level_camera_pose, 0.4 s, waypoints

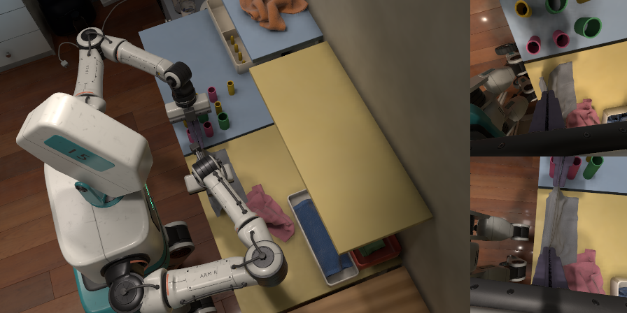R -189 1402 635, -7 97 23, 96 0 27, 2. L -234 1400 792, 11 93 -36, 96 0 28, 2. Base. Camera 1515, -8 88 47, 100 9 0
R453851409493597523596500527002 L442850448511593464596500528002 B500500500

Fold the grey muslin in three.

R451839409493597522595500532000 L438839447512593464595500532000
